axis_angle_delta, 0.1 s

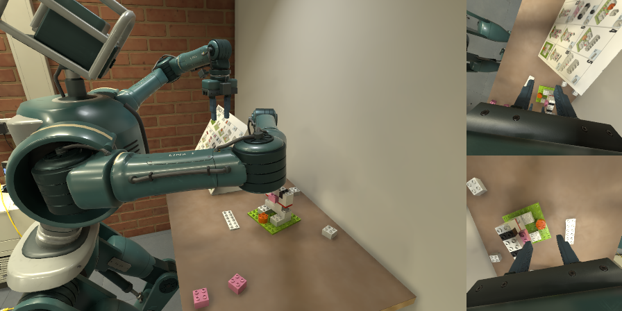R 479 -39 899, 0 0 -100, -99 -16 0, 48. L 406 163 1076, 0 0 -100, 96 28 0, 40. Base. Camera 191 -659 1287, 28 88 -39, 95 -30 0

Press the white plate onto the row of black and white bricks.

right position: -4.3 1.6 -1.7; rotation: 0.00 0.00 -1.00 3.5
left position: 0.0 0.0 0.1; rotation: -0.27 -0.95 0.12 0.1
base: 0.0 0.0 0.0
